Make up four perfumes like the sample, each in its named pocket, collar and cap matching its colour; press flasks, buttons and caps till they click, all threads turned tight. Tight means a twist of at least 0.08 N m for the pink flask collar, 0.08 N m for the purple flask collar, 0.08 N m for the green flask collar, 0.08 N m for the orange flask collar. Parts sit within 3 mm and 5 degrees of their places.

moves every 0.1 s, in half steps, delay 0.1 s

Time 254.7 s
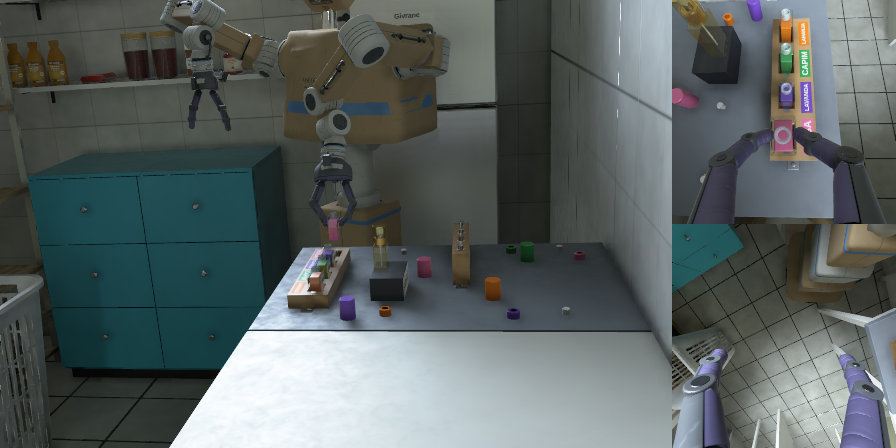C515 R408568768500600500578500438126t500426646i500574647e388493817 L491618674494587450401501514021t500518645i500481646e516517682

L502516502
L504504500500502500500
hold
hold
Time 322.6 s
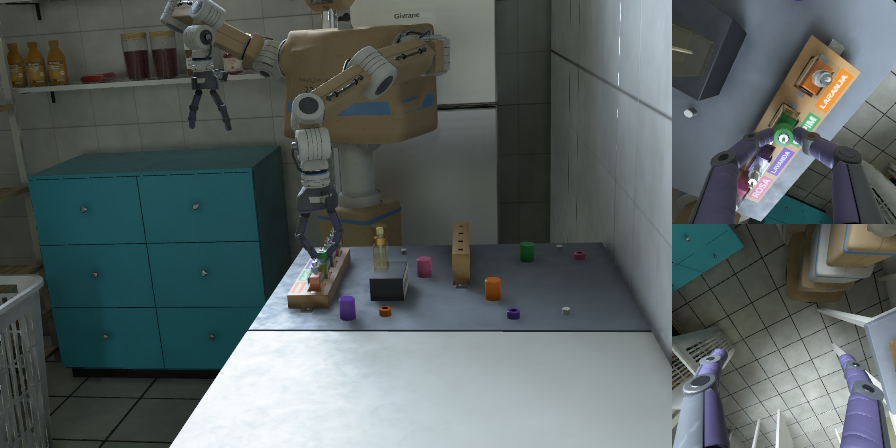C515 R408568768500600500578500438126t500426646i500574647e388493817 L484624637500600500405500468018t500517646i500483646e519533679

L504496506500616502500e498510504
L504496506500614502500
L504496504500616500500e498498504
L504496504500616500500
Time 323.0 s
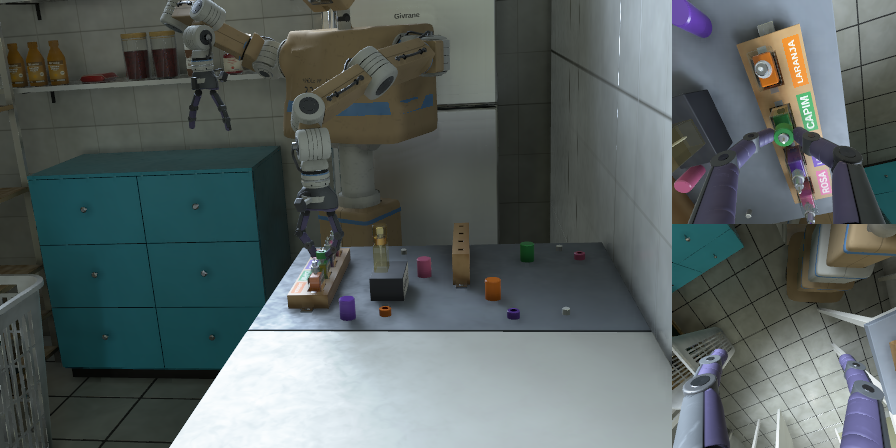C515 R408568768500600500578500438126t500426646i500574647e388493818 L484624637500600500413499549018t500517646i500483646e520533678

L504496504498610500500
L504496504500582502500
L504496504500552502500
L504496504500524500500
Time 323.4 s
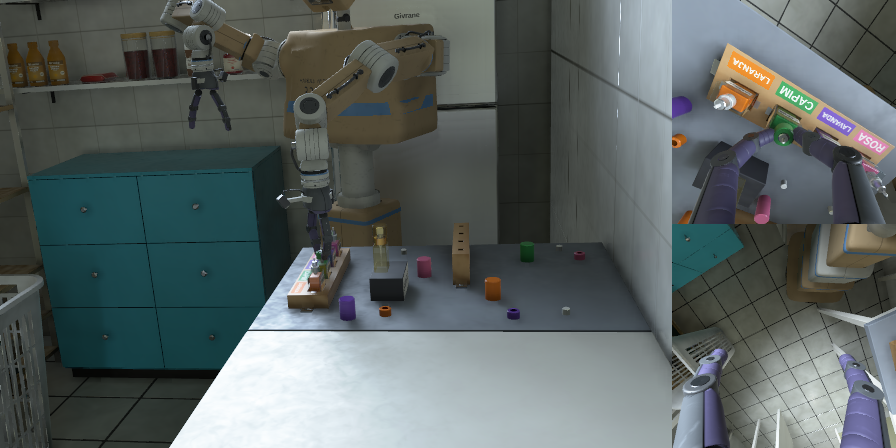C515 R408568768500600500578500438126t500426646i500574647e388493818 L484624637500600500464500593018t500517646i500483646e520530678

hold
hold
hold
Lt500494498i500510497
L504496504500494500500t500501500i500501500
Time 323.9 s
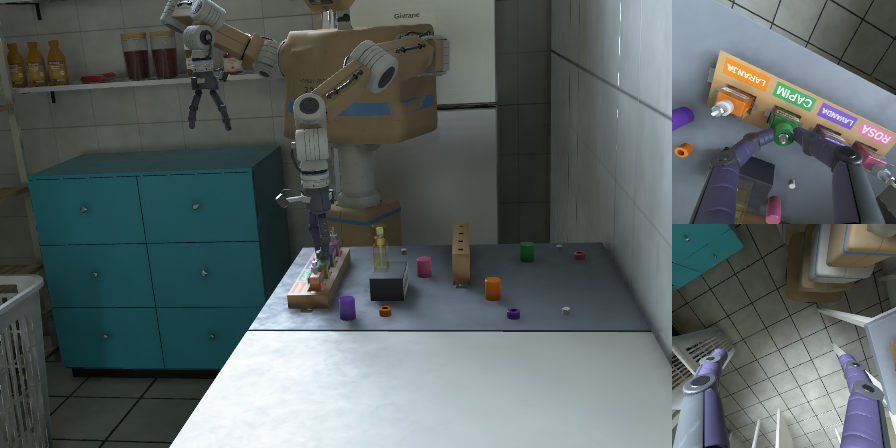C515 R408568768500600500578500438126t500426646i500574647e388493818 L484624637500600500470500595018t500517646i500483646e520530678

L504496504500482500500t500502500i500498500
L504496504500464500500t500504500i500496500
L504496504500430500500
L504498502500402500500
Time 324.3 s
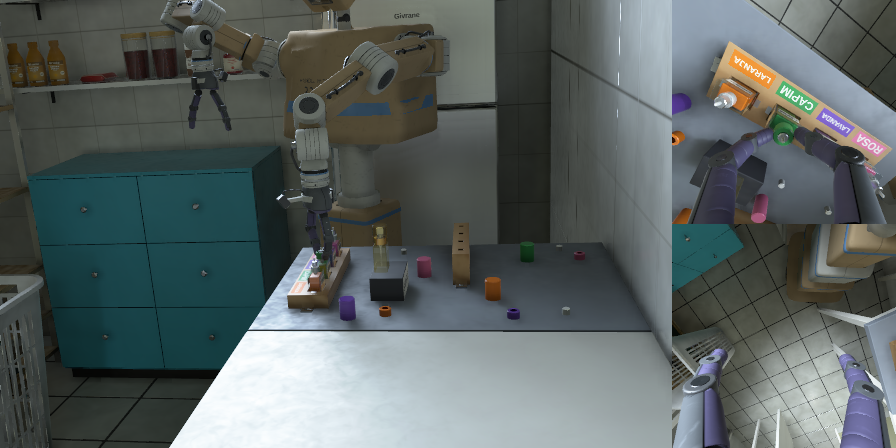C515 R408568768500600500578500438126t500426646i500574647e388493818 L484623637500600500452500588024t500521646i500480647e520531678

L504498504500388500500t500501500e482538518
L504498504500386500500t500501500i500499500
L506498506500386500500i500499500
L506498506500386500500t500501500
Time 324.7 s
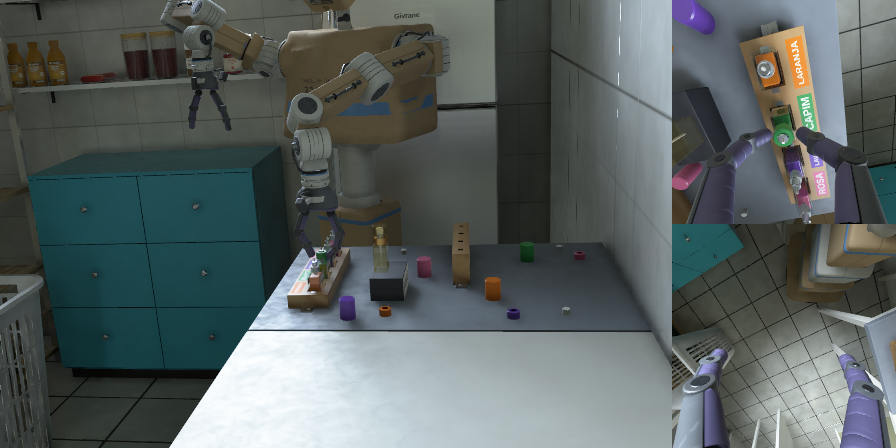C515 R408568768500600500578500438126t500426646i500574647e388493818 L484624637500600501404499526028t500522646i500478647e517537680

L506496506500386500500
L504496506500388498500e494506508
L506496506500386498500
L506496504500386500500e500502500
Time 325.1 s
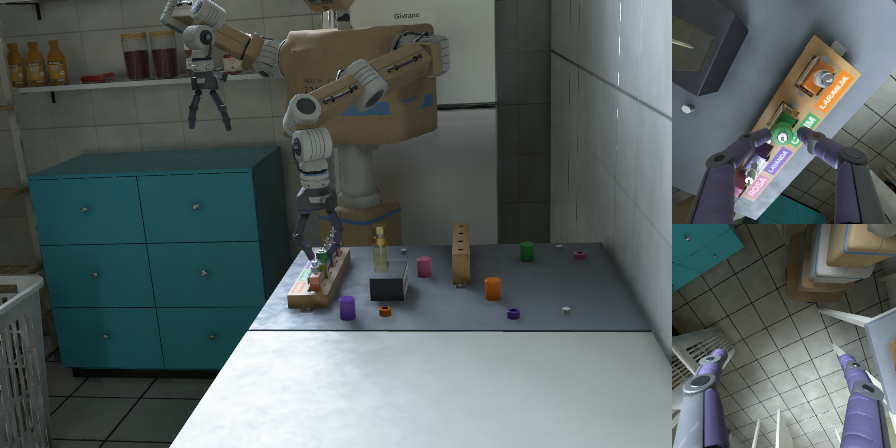C515 R408568768500600500578500438126t500426646i500574647e388493818 L484624637500600501416500446029t500523646i500478647e514541683

L504498506500388500500e500502500
L506496504500388500500e502498498
L506496506500386500500e500500500
L506496506500382500500e502500500
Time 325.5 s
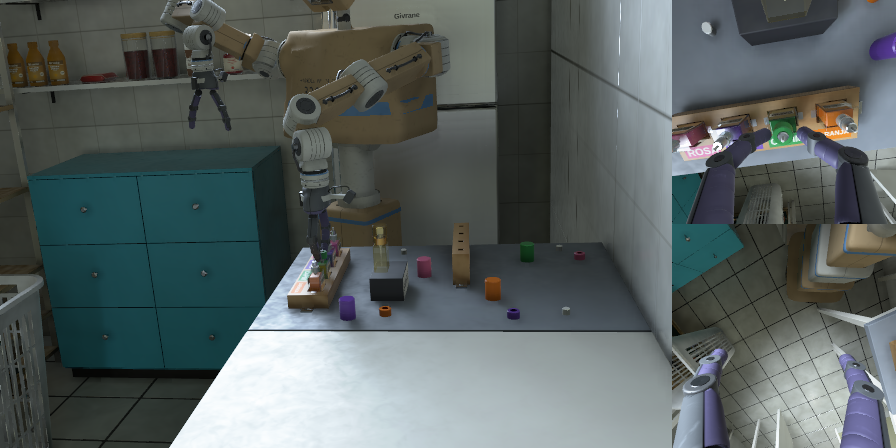C515 R408568768500600500578500438126t500426646i500574647e388493818 L484624637500600500483500402029t500523646i500478647e514541683

L506498506500384500500
L506496504500386500500e498500498
L504496506500386500500e502498498
L504496504500386500500e502498498
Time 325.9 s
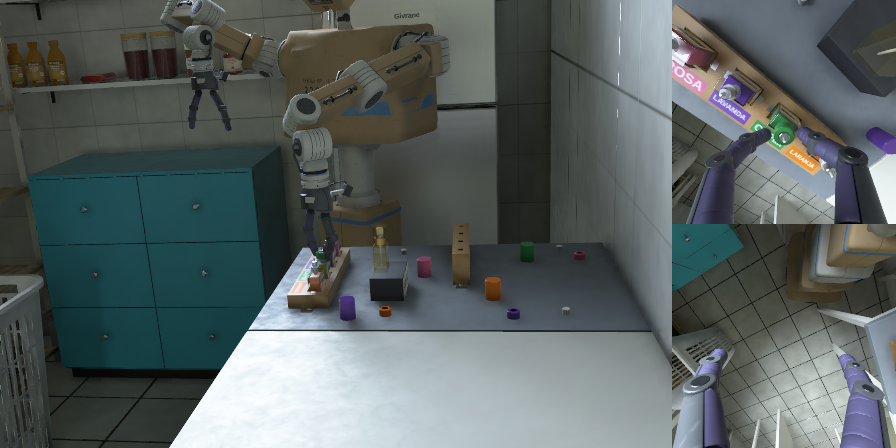C515 R408568768500600500578500438126t500426646i500574647e388493818 L484624637500600500562500421029t500523646i500478647e514541684

L506498506500384500500e500502500
L506496506500384500500e500500500
L506496504500386500500e502500500
L504496504500388500500e500500500
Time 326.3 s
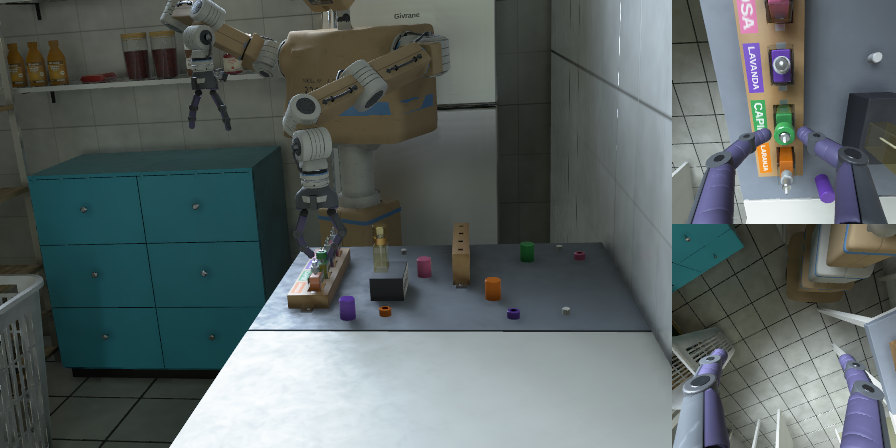C515 R408568768500600500578500438126t500426646i500574647e388493818 L484624637500600500600500493029t500523646i500478647e514541683

L504498506500386502500e498502498
L504496506500384502500e500502500
L506496504500382500500e502500500
L506496504500384500500e502500500
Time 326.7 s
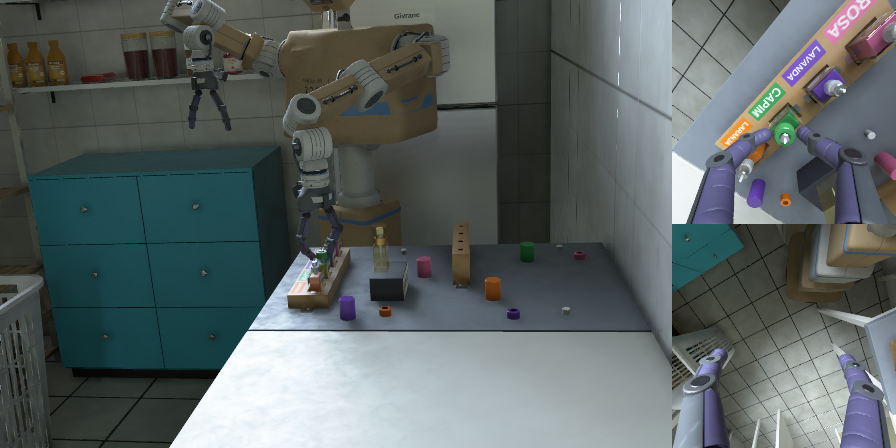C515 R408568768500600500578500438126t500426646i500574647e388493818 L484624637500600500572500570029t500523646i500478647e514541683

L506498504500388500500e498504500
L506498504500388500500
L504496506500416500500
L504496506498446500500t500495500i500505500e496502502
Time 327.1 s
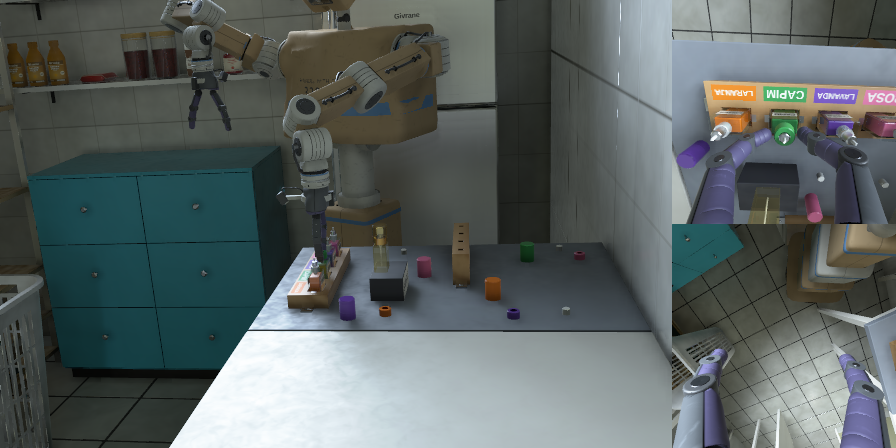C515 R408568768500600500578500438126t500426646i500574647e388493818 L484624637500600501501499600029t500523646i500478647e514542684

L506496504500474500500
L506496504500494502500t500495500i500505500
Lt500499500i500505500
L504498504500506500500t500497499i500505498
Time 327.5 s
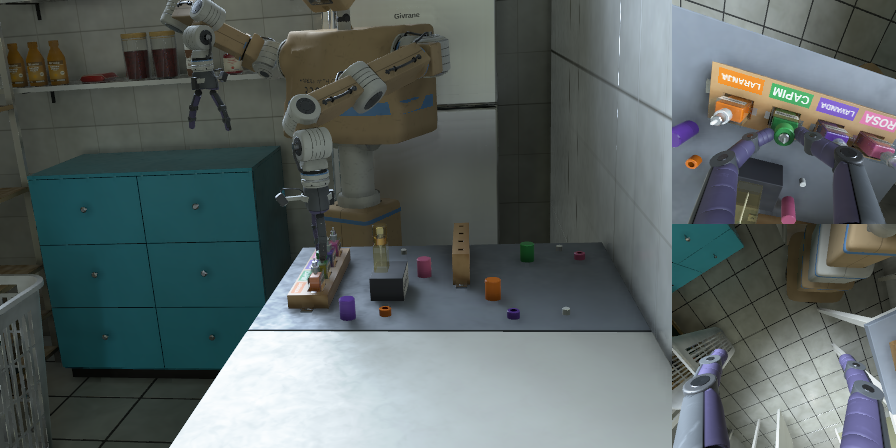C515 R408568768500600500578500438126t500426646i500574647e388493818 L484624637499600500484499599021t500519646i500481647e514542684

L504496504500518500500t500492497i500512495
L506496506500536500500t500487495i500518493
L506496506498568500500t500486494i500519492
L506496506498596500500
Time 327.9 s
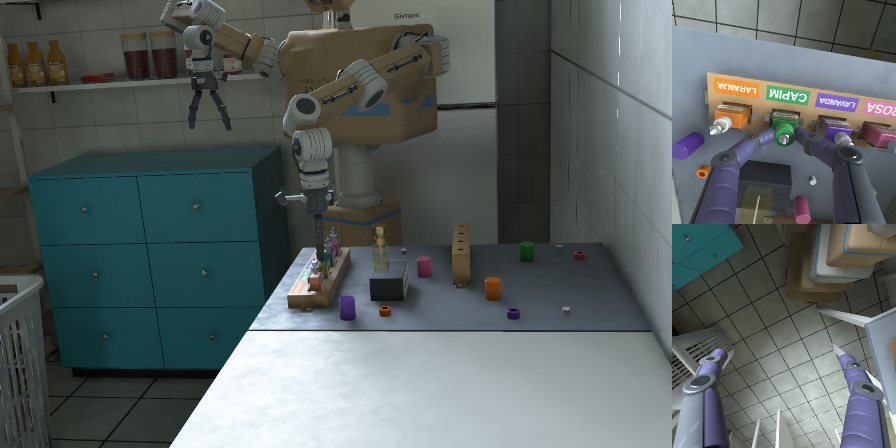C515 R408568768500600500578500438126t500426646i500574647e388493818 L484624637500600501503499600018t500518646i500483646e514541683

L506496504500614502500t500487495
L506496504500616500500
L506496504500616500500
L506496504500614500500e502496500
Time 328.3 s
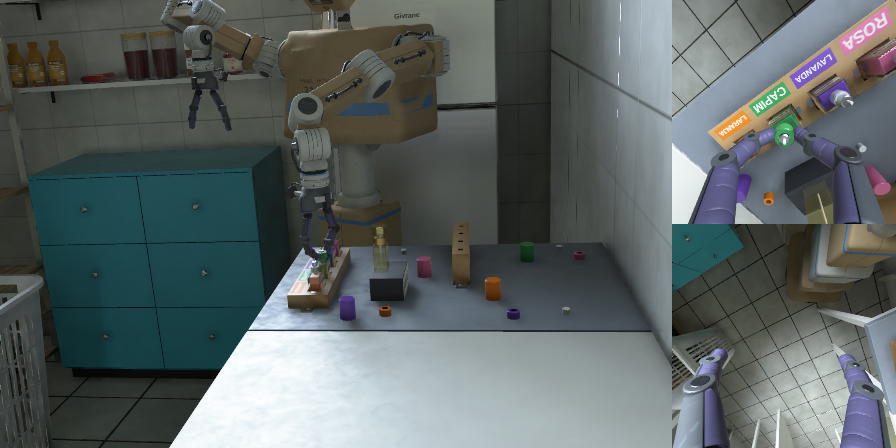C515 R408568768500600500578500438126t500426646i500574647e388493818 L484624637500600500574500567018t500518646i500483646e518535679

L506496502500616500500e496506504
L504496502500616500500e496504506
L504496504500614500500e494506506
L504496504500614502500e494508502
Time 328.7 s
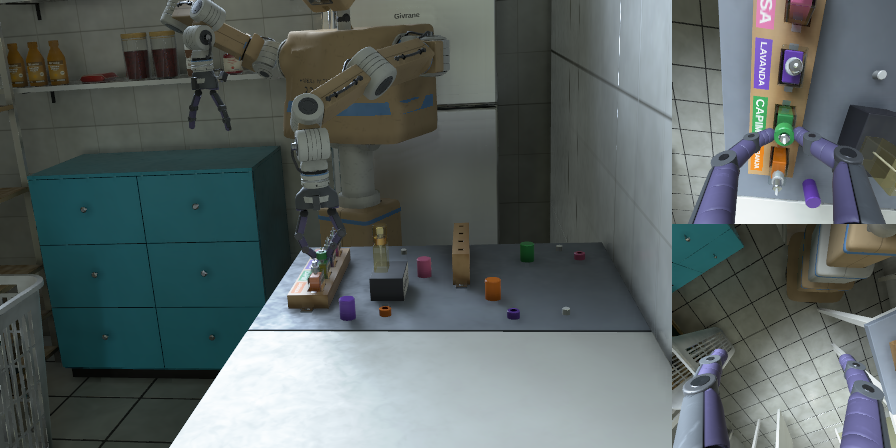C515 R408568768500600500578500438126t500426646i500574647e388493818 L484624637500600500599500490018t500518646i500483646e519534679

L504496502500614502500e496506502
L504496502500614500500e492504504
L504496504498614500500e494504502
L504496504498616500500e496506504
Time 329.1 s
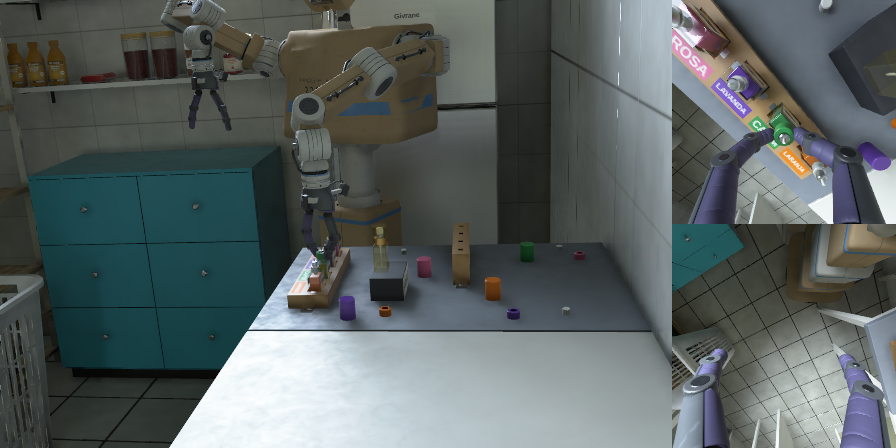C515 R408568768500600500578500438126t500426646i500574647e388493817 L485624637500600501560501420018t500518646i500483646e519534679

L504496504500616500500e494506506
L502496504500618500500e494504506
L502496504500616500500e492502504
L502496504498614500500e496504504
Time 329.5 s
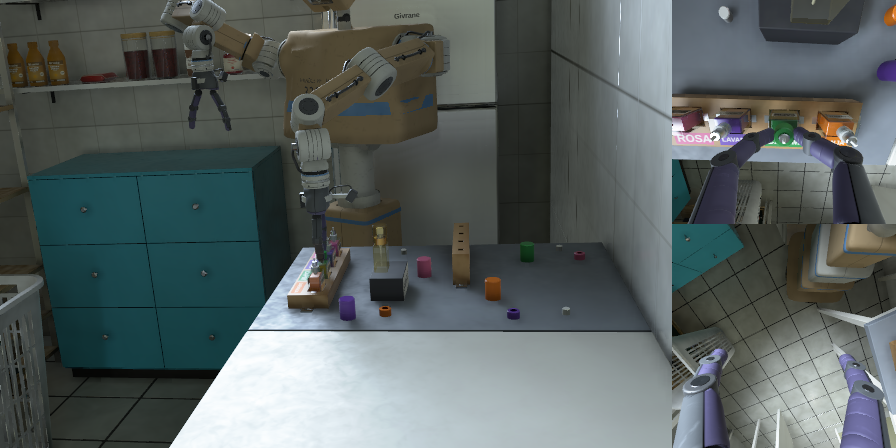C515 R408568768500600500578500438126t500426646i500574647e388493817 L485624637500600501481500402018t500518646i500483646e519534679

L502496504500616502500e494508504
L504496504500616502500e496506500
L502496504500616500500e496502506
L502496504498616500500e496504504
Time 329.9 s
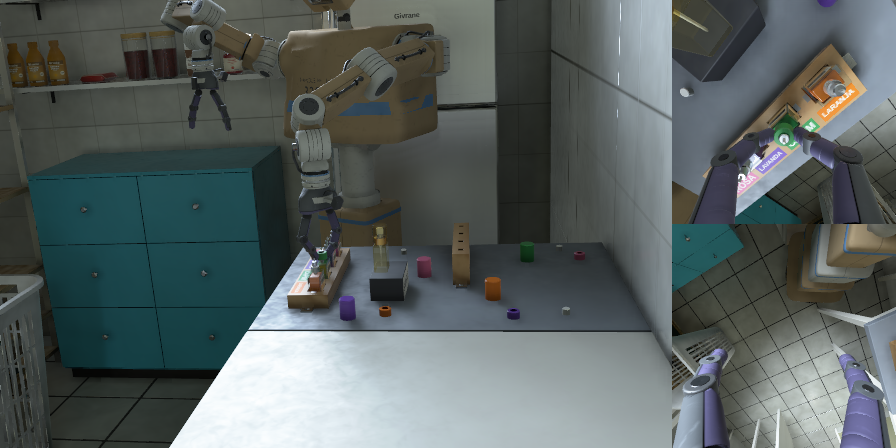C515 R408568768500600500578500438126t500426646i500574647e388493817 L485624637500600501415500448018t500518646i500483646e519534679

L502496506500616502500e496506502
L504496506500616502500e498510504
L504496506500614500500
L504496504498614500500e500498502
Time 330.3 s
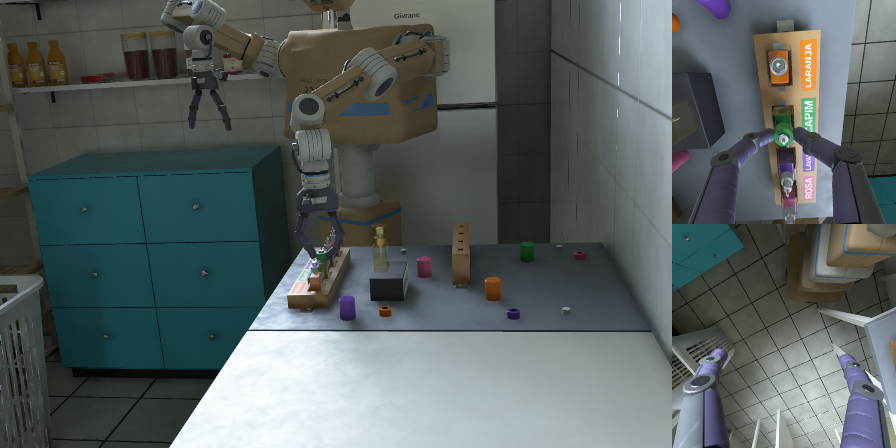C515 R408568768500600500578500438126t500426646i500574647e388493818 L484624637500600500404499529018t500517645i500483646e519534679

L504496504500614500500
L504496504500612500500
L504496506500584500500
L504496504500552502500
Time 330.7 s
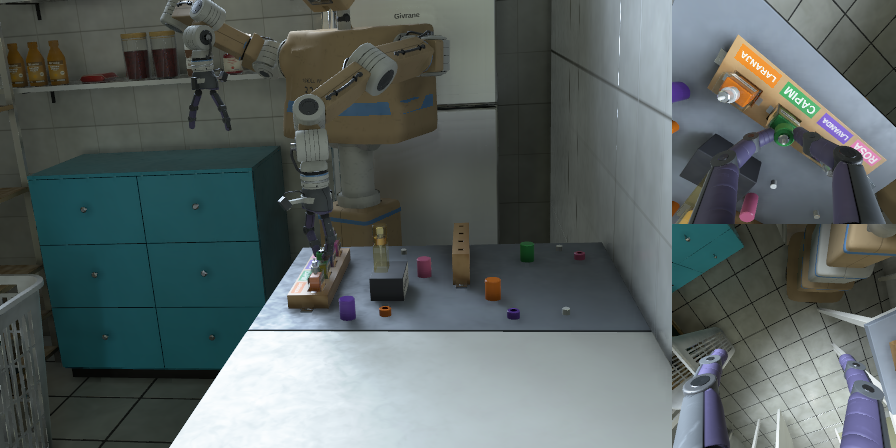C515 R408568768500600500578500438126t500426646i500574647e388493818 L484624637500600500455500589018t500517645i500483646e520531678

L504496504500524502500
hold
hold
L504496504500498500500t500491497i500515495
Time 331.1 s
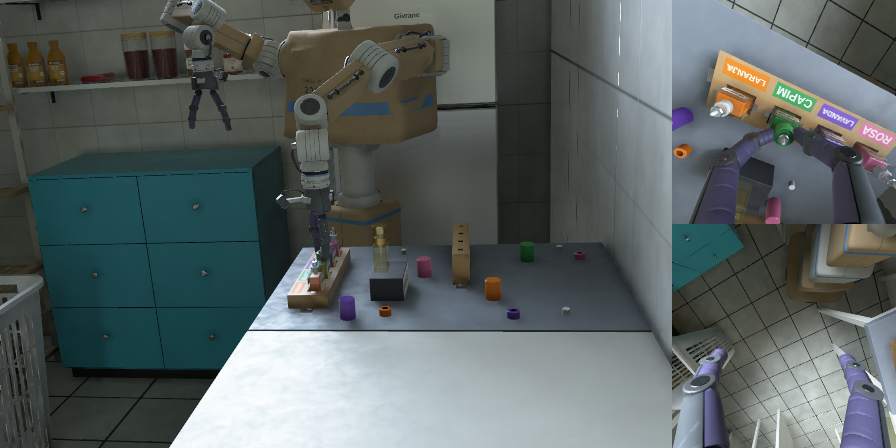C515 R408568768500600500578500438126t500426646i500574647e388493818 L484624637500600500470500595018t500517645i500483646e521530678

L504496504500494500500t500497499i500505498
L504496504500476500500t500501500i500499500
L504496504500454500500t500503500i500497500
L504496504500424500500t500504500i500497500
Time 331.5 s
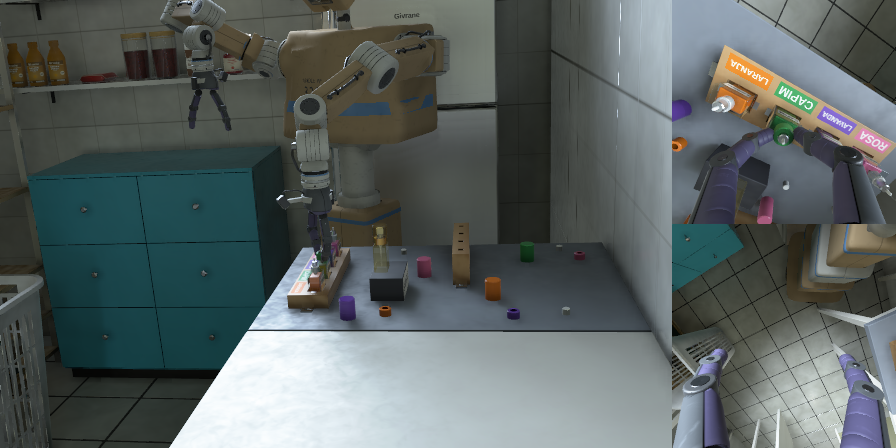C515 R408568768500600500578500438126t500426646i500574647e388493818 L484624637500600500458500591021t500519646i500481647e521530678

L504496504500400500500e482536514
L504498504500388500500i500498500
L504498504500388500500t500501500
L504498506500388500500t500501500i500499500
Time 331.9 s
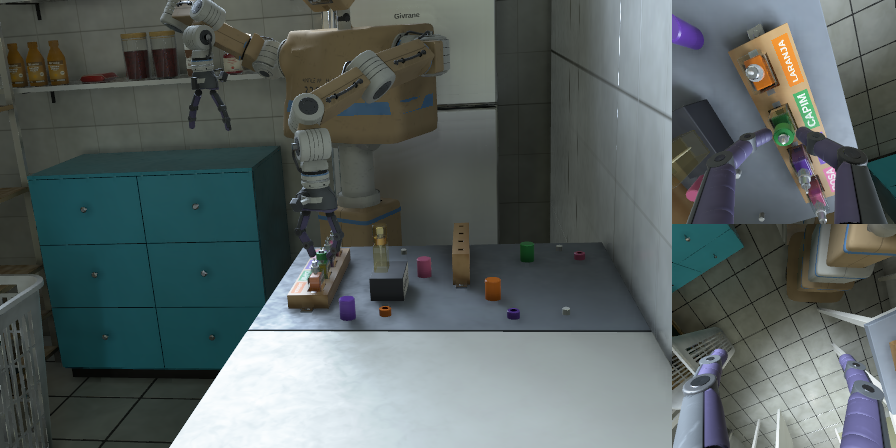C515 R408568768500600500578500438126t500426646i500574647e388493818 L484624637499600500409499541027t500522646i500478647e518536679

L506498506500388500500i500499500
L506498506500384500500
L504496506500386500500e490508506
L506496504500386500500e498498496
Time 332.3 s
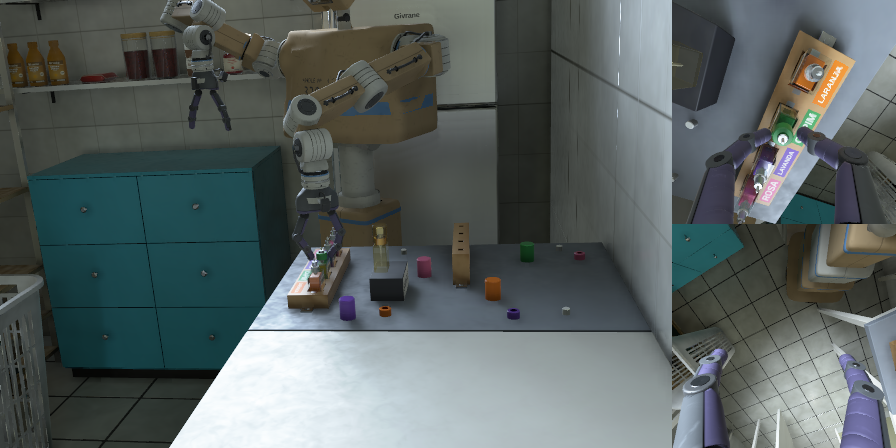C515 R408568768500600500578500438126t500426646i500574647e388493817 L484624637499600500408499460029t500523646i500477647e514541683

L506496504500386500500e502498498
L506496506500386500500
L506496506500388500500e498502502
L504496506500384500500e502496496
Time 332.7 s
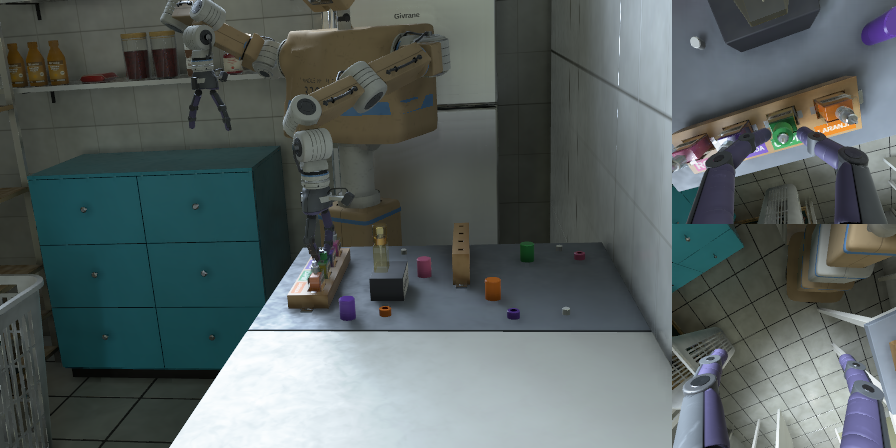C515 R408568768500600500578500438126t500426646i500574647e388493818 L484624637500600500468500405029t500523646i500477647e514541684

L504496506502386500500e504496496
L506496506502386500500e500502500
L506496504500386500500e500502502
L506498504500384500500e502502500
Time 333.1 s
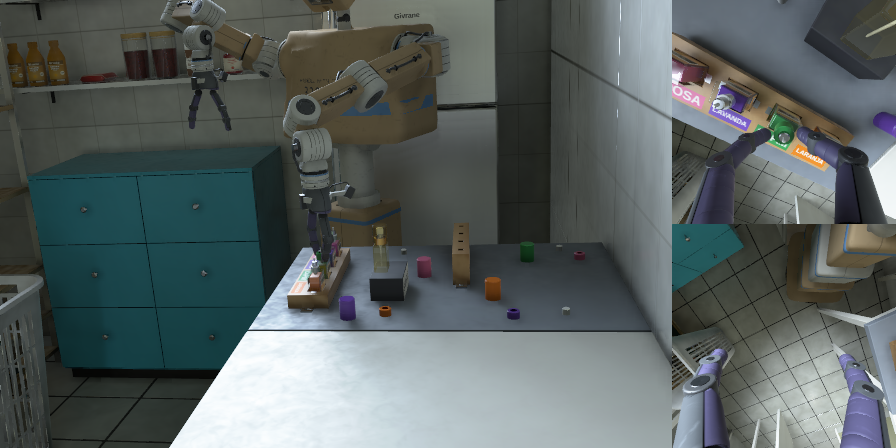C515 R408568768500600500578500438126t500426646i500574647e388493818 L484624637500600501548500412029t500523646i500477647e514541683

L504496504500384500500e502498498
L506498506500384500500e500502500
L506496504498386500500e500502502
L506496506500386500500e500502500
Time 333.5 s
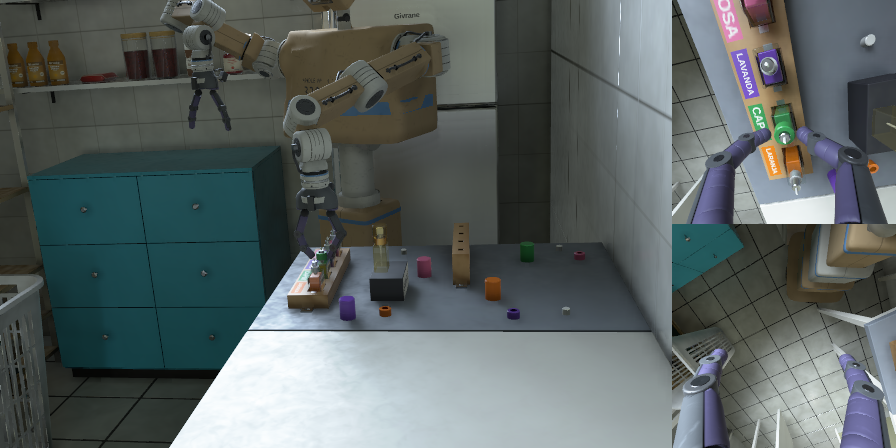C515 R408568768500600500578500438126t500426646i500574647e388493818 L484624637500600500597500476029t500523646i500477647e514541683

L504496506500384502500e502500498
L504496504500384500500
L506496504500384500500e502500500
L506498506500384500500e500500498
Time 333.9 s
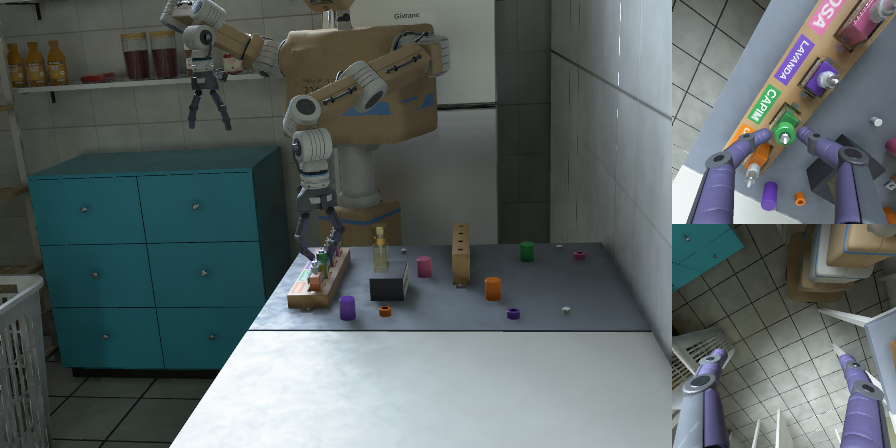C515 R408568768500600500578500438126t500426646i500574647e388493818 L484624637500600500582500557029t500523646i500477647e514541684

L504496504500390500500e502498498
L504496504500410500500e502500500
L504496504500438502500t500496500i500505500
L506498504500468502500
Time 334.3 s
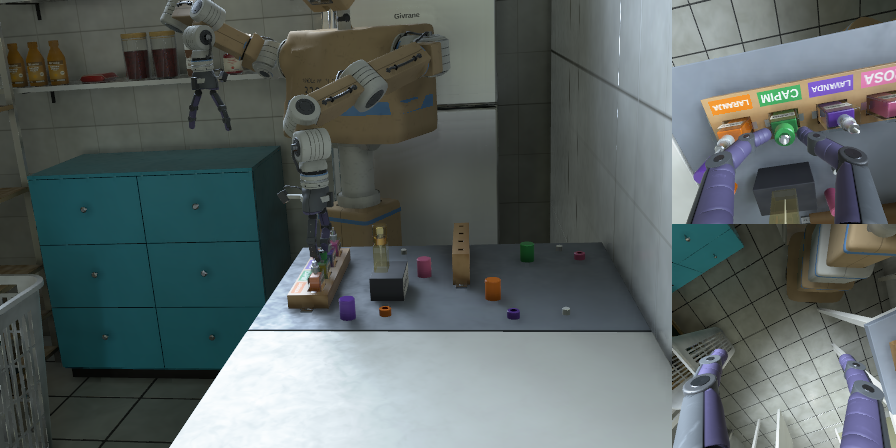C515 R408568768500600500578500438126t500426646i500574647e388493818 L484624637500600500525500597029t500523646i500477647e514541683

L506498506500492500500t500496500i500505500
Lt500501500i500505500
L504496504498508500500t500499500i500501500
L504496504498524500500t500495498i500508497
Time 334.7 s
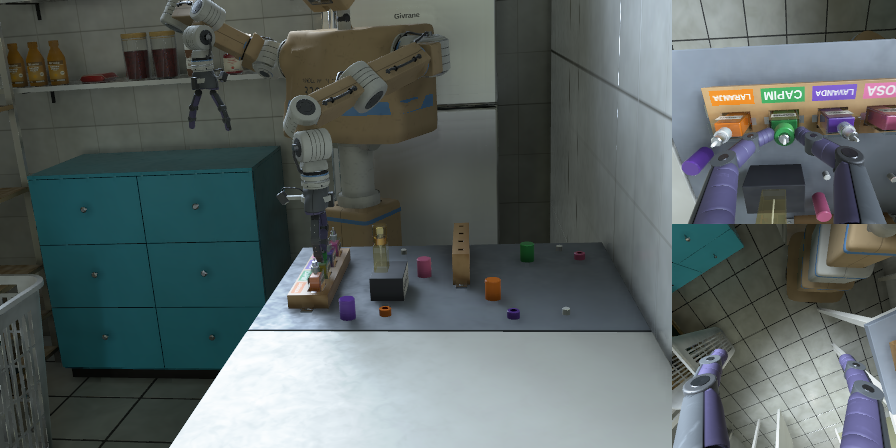C515 R408568768500600500578500438126t500426646i500574647e388493818 L484624637500600500517500598022t500520646i500482647e514541684

L504496506500544500500t500489497i500515494
L506496506500574500500t500486495i500520492
L506496504500600502500i500519492
L506496504500610502500t500487495i500519492
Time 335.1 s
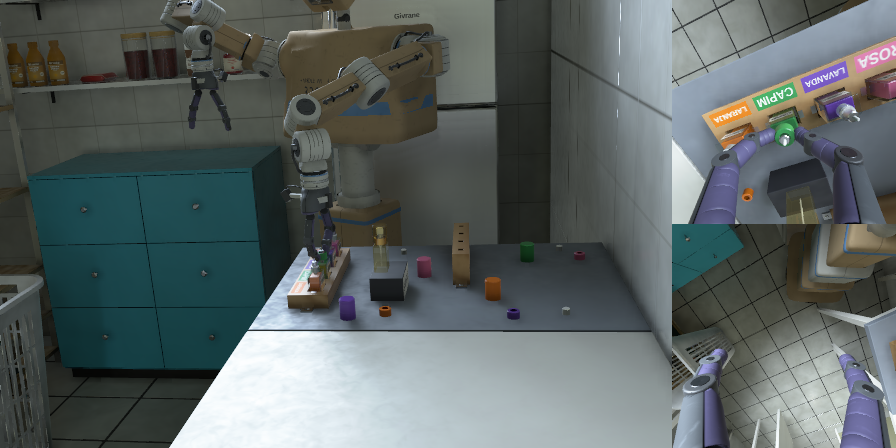C515 R408568768500600500578500438126t500426646i500574647e388493818 L484624637500600500555500583018t500518646i500484646e515539682

L508496504500614500500
L506496504500614500500e502490496
L506496504500614500500e498502502
L506496502500616500500e496506506
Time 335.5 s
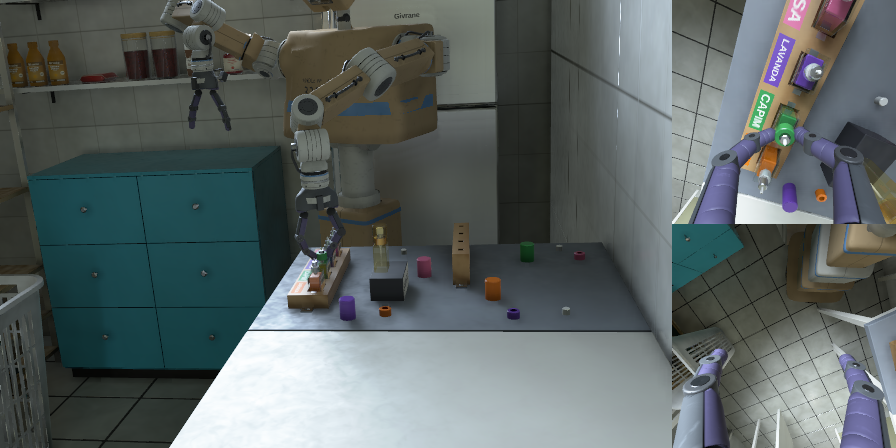C515 R408568768500600500578500438126t500426646i500574647e388493818 L484624637500600500599500515018t500519646i500484646e519534679

L506496502500614500500e494506506
L504496502500616502500e496506504
L504496502500614502500e496508504
L504496502498616500500e496506506
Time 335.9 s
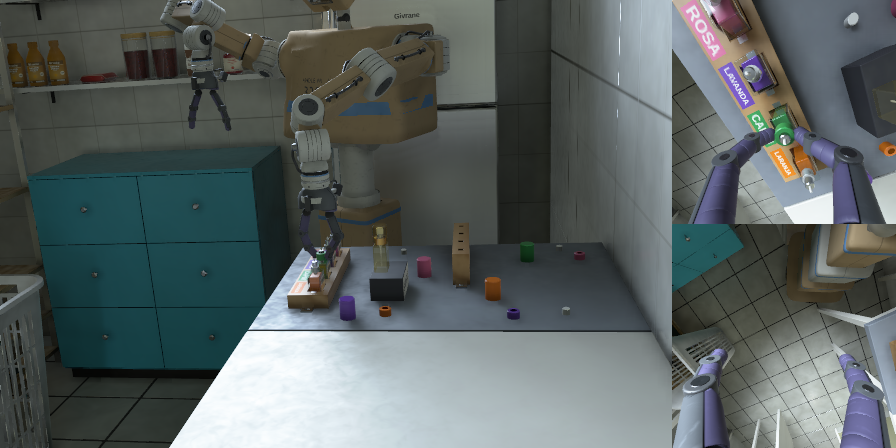C515 R408568768500600500578500438126t500426646i500574647e388493817 L484624637500600501577501437018t500518646i500484646e519534679

L504496502498614500500e494504504
L504496502498612500500e496504504
L504496502500612500500e496502504
L502496504500614500500e496504506
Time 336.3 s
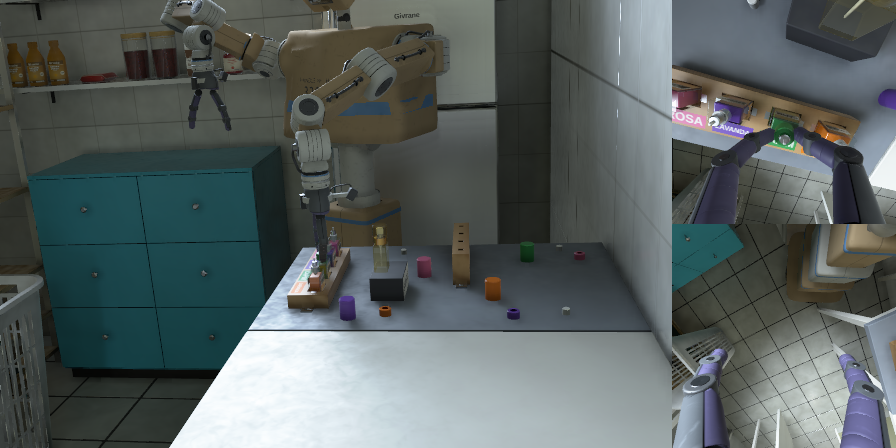C515 R408568768500600500578500438126t500426646i500574647e388493817 L485624637500600500505500400018t500518646i500483646e519534679

L502496504500614502500e498506504
L502496504500618502500e494510504
L502496504500618502500e494508504
L502496504498614500500e494504504
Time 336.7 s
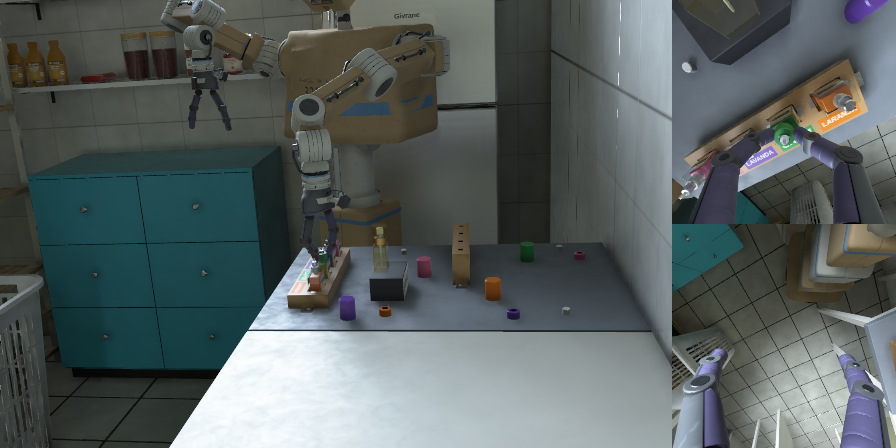C515 R408568768500600500578500438126t500426646i500574647e388493817 L485624637500600501430500429018t500518646i500483646e519534679

L502496504498614500500e496504506
L502496506500616500500e494502504
L502496506500616502500e498508504
L502496506500614502500
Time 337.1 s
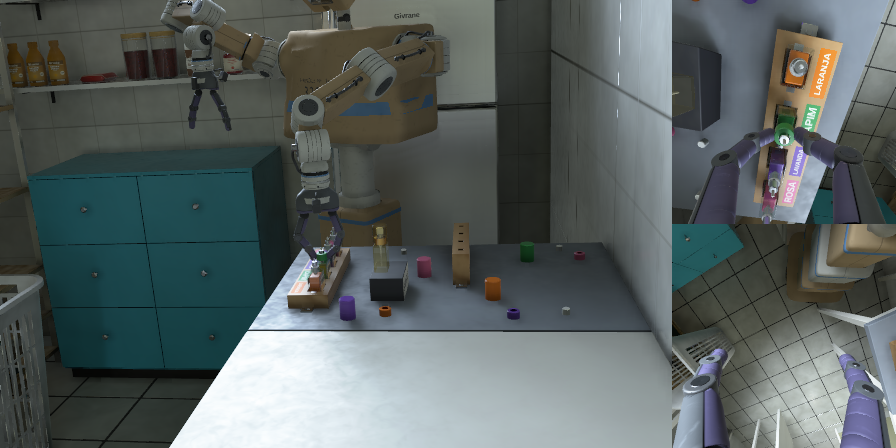C515 R408568768500600500578500438126t500426646i500574647e388493818 L485624637500600500400500504018t500518646i500483646e519534679

L504496506500614500500e496500502
L504496506500616500500
L504498504500610500500
L504496506500590500500
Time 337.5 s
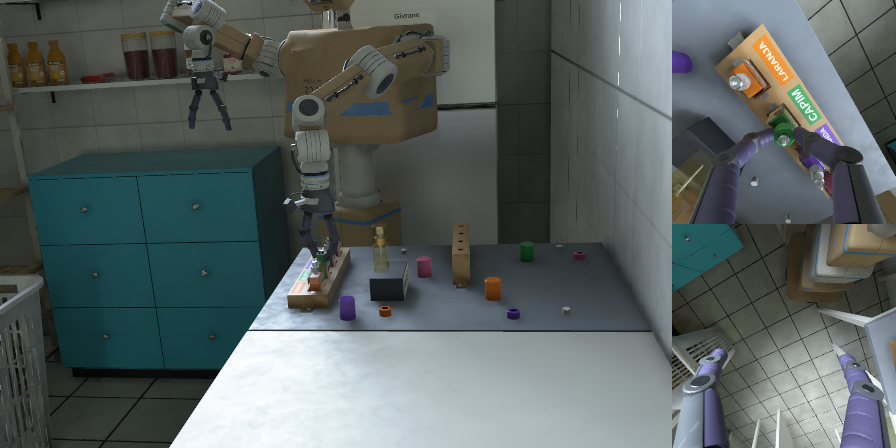C515 R408568768500600500578500438126t500426646i500574647e388493818 L484625637500600500435500576018t500518646i500483646e520533678

L504496506500562502500
L504496504500532502500
hold
hold
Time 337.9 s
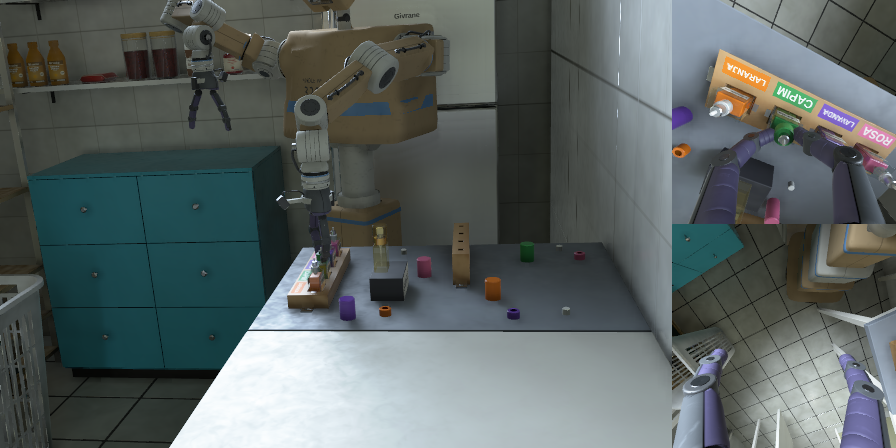C515 R408568768500600500578500438126t500426646i500574647e388493818 L484625637500600500470500595018t500518646i500483646e521530678

hold
Lt500494498i500510497
L504496504500492500500t500501500i500501500
L504496504500468500500t500502500i500498500
L504498504500440500500t500504500i500496500
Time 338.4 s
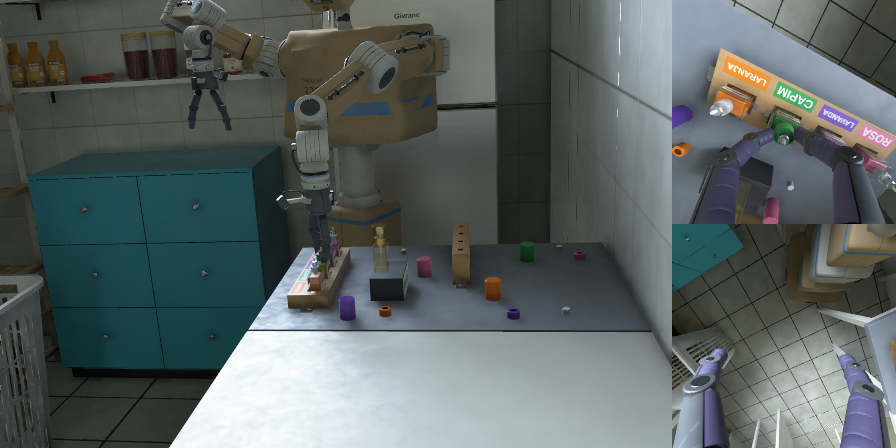C515 R408568768500600500578500438126t500426646i500574647e388493818 L484624637500600500465500594020t500519646i500482647e521530678

L504498504500414500500e486534512
L504498504500396500500t500502500
L506498504500388500500t500501500i500498500
L504496504500388500500
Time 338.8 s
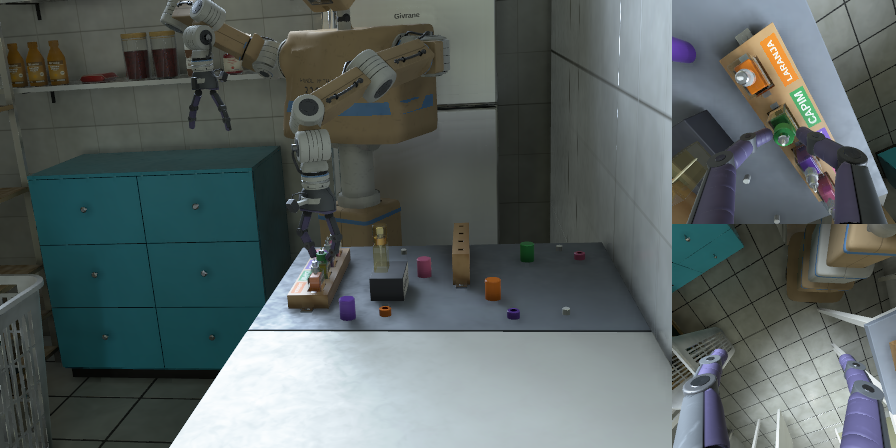C515 R408568768500600500578500438126t500426646i500574647e388493818 L484625637500600500415500553027t500522646i500479647e519535679

L504496506500386500500
L504496506500384500500t500501500
L506498506500384500500e486514510
L506498506500388500500
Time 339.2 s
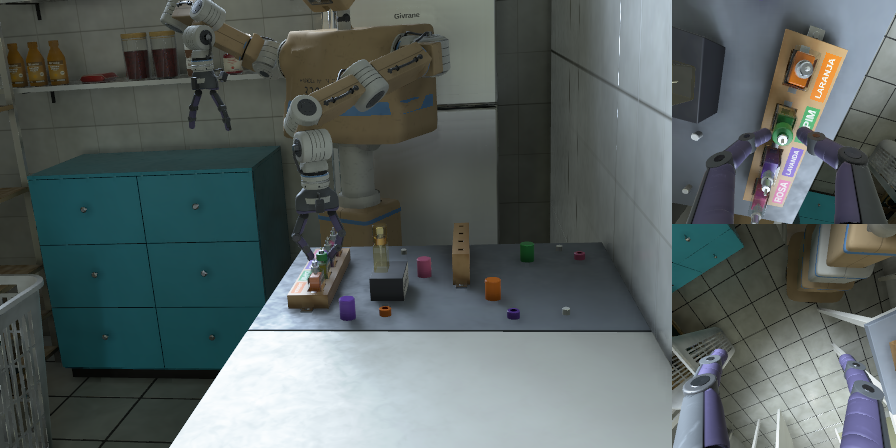C515 R408568768500600500578500438126t500426646i500574647e388493818 L484625637500600500404500474029t500523646i500477647e515541683

L506496504500404500500e500500500
L504496506500424500500t500496500i500502499
L502496506500458500500i500503499
Lt500496500
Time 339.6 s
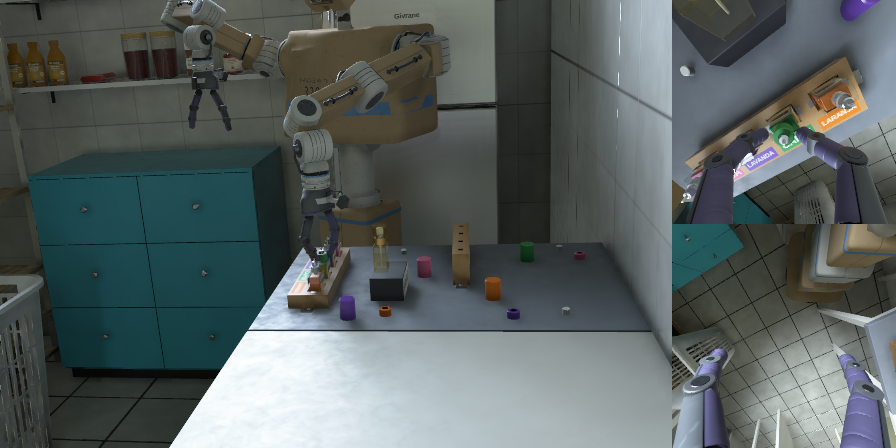C515 R408568768500600500578500438126t500426646i500574647e388493817 L484625637500600500438500421030t500521646i500474647e514541684

L504496504500502500500t500496500i500502499
L504496504500506500500t500496500
L506496504500516500500t500501500i500503499
L506496506500532502500t500496498i500511497
